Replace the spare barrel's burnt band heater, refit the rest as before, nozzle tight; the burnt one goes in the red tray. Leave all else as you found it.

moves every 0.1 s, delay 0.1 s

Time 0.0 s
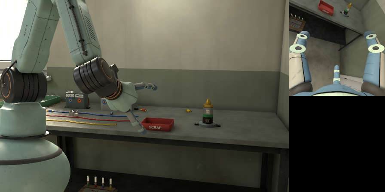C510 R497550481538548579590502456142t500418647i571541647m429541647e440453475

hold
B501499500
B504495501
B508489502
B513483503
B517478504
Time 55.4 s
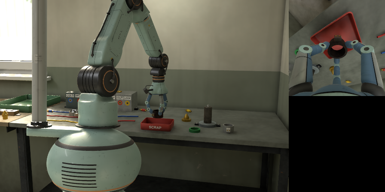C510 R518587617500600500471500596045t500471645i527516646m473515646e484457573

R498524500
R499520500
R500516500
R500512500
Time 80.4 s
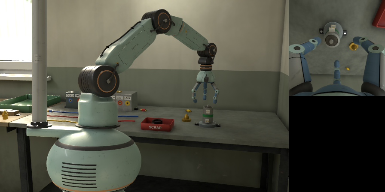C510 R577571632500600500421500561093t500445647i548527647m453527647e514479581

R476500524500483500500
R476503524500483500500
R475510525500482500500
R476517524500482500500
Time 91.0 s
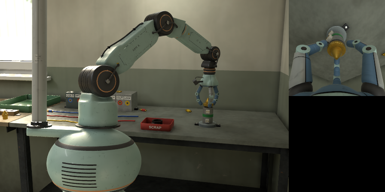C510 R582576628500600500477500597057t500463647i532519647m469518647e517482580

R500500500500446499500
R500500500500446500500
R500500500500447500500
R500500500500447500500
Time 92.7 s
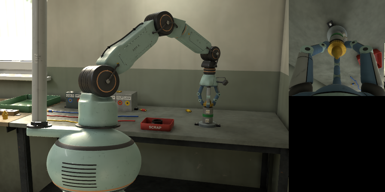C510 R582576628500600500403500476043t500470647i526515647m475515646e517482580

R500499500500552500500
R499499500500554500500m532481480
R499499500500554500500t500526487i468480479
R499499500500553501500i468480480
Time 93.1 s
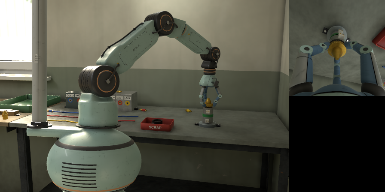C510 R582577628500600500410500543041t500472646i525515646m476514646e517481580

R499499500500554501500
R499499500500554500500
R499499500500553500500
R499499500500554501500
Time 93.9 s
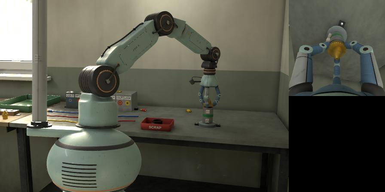C510 R582577627500600500547500588041t500472646i525515646m476514646e517481580

R499499501500554501500
R499498501500554501500
R499499500500554500500
R499499500500553500500
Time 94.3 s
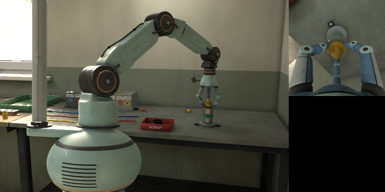C510 R582577627500600500599500516041t500472646i525515646m476514646e517481580

R500498501500553500500
R500498501500554500500
R500499500501555500500
R500499500501554500500
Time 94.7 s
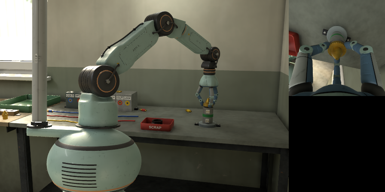C510 R582577627500600499585500448041t500472646i525515646m476514646e517482580

R500498500500554500500
R500498500500554500500
R500499500500554500500
R500499500500554500500
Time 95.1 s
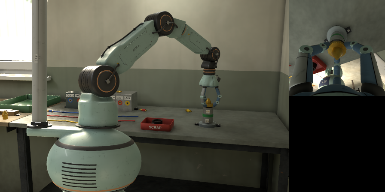C510 R582577627500600500521500402041t500472646i525515646m476514646e517482580

R500498500500553500500
R500498500500550500500
R500498500500531500500
R500498500500510500500
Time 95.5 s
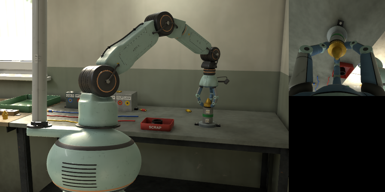C510 R582577628500600500444500417041t500472646i525515646m476514646e517482580

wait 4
R499497500m531480480
R499496500
hold
hold
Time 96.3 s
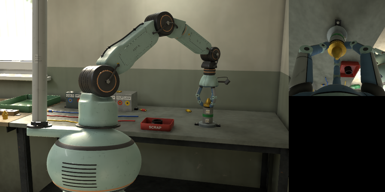C510 R582577628500600499437499422041t500472646i525515646m476514646e517482580

R500497500501499500500t500519492i476485487m523485487
R500497500501498500500t500506498i493495497m507495497
R499496500500496499500t500499500i501500500m499501500
R499496500500492499500t500497500i503501500m498502500
R500497500500475500500t500495500i504502500m496503500
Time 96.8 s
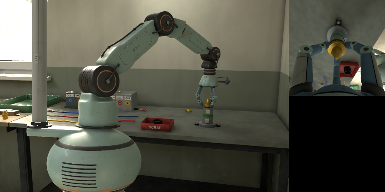C510 R582576628500600500441500419045t500470646i527516646m474515646e516481580

R500500499500457500500t500494500i504502500m495503500
R500501500500448500500
R500500500500446500500
R500501500500446500500
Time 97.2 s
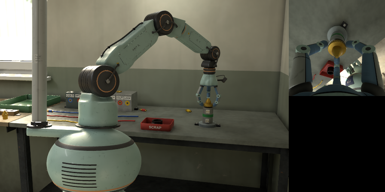C510 R582576628500600500491500400055t500464646i530518646m470518646e517481580

R500501500500446500500
R500500500500446500500
R500500500500447500500
R500500500500447500500
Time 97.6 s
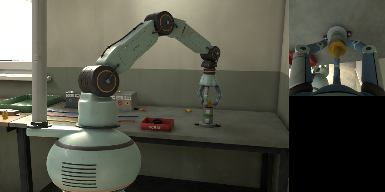C510 R582576628500600500567500426057t500463646i531518646m469518646e517481580

R500500500500446500500
R500500500501446500500
R500500500501447500500
R500500500500447499500
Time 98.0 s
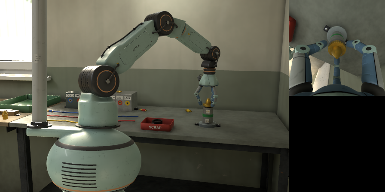C510 R582576628500600500600500497057t500463646i531518646m469518646e517481580

R500500500500446499500
R500500500500445500500
R500500500500446500500
R500500500500448500500
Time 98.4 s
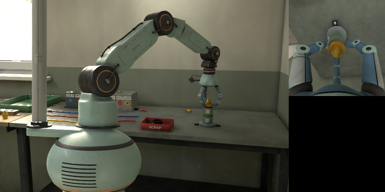C510 R582576628500600500570500572057t500463646i531518646m469518646e517481580

R500499500500447500500
R500500500500447500500
R500500500500446499500
R500500500500446499500
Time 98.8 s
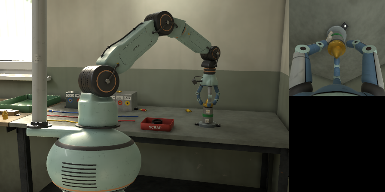C510 R582576627500600500487500599057t500463646i531518646m469518646e517481580

R500500500500447500500
R500500500500447500500
R500500500500447500500
R500500500500447500500
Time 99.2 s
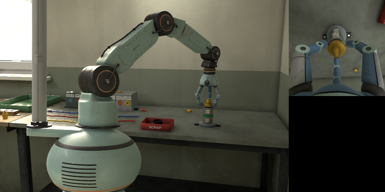C510 R582576627500600500425500566057t500463646i531518646m469518646e517481580

R500500500500446499500
R500500500500446499500
R500500500500449500500
R500500500500469500500
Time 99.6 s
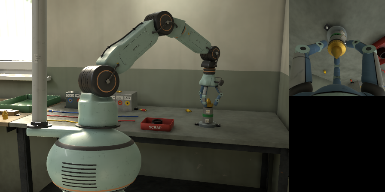C510 R582576627500600500402500483057t500463646i531518646m469518646e517481580

R500500500500489500500
hold
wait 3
R500501500
hold
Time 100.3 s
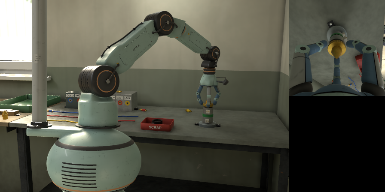C510 R582576627500600500406500465057t500463646i531518646m469518646e517481580

R500501500
hold
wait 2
R500500500500501500500t500511500i491494500m509495500
R500500500500502500500
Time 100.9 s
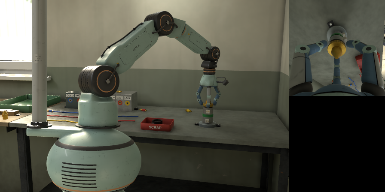C510 R582576627500600500406500465056t500464646i531518646m469518646e517481580

R500500500500504500500t500511500i491494500m509495500
R500500500500508500500t500505498i493496497m506496498
R500501500500525500500t500516493i479488489m519488490
R500501500500544500500t500526487i468481479m531481480
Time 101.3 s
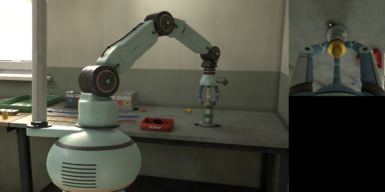C510 R582576628500600500404500471044t500470647i526515647m475515647e517481580

R500500500500553500500t500526487i467481479m531482480
R500500500500553500500i468482480
R499499500500554500500
R499499500500553501500m530482481
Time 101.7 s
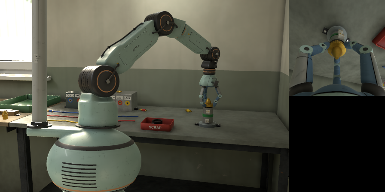C510 R582577627500600500410500543041t500472646i525515646m476514646e517482580

R499499500500554501500i469481480
R500499500500553500500
R499499500500554500500
R499499500500554500500
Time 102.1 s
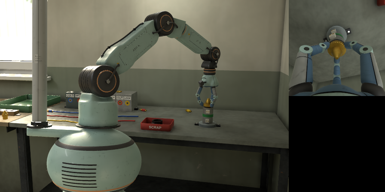C510 R582577627500600500469500595041t500471646i525515646m476514646e517482580

R499499500500554500500
R499499500500554500500
R499499500500553501500
R499499500500554501500
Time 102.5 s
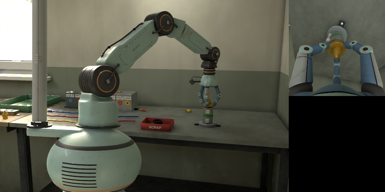C510 R582577627500600500548500588041t500471646i525515646m475514646e517481580

R499499500500554500500
R499499500500553500500
R499499500500553500500
R500499500500553500500
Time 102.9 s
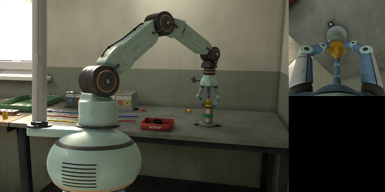C510 R582577627500600500597500525041t500472646i525515646m475515646e517482580

R499499500501553500500
R499499500501553500500
R500499500500553501500
R500499500500553501500
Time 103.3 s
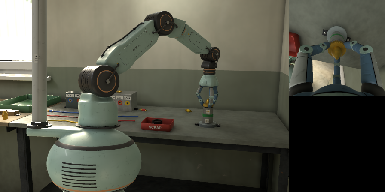C510 R582577627500600500579500439041t500472646i525515646m476515646e517482580

R499499500500553500500
R499499500500554500500
R500499500500553500500
R500499500500553500500
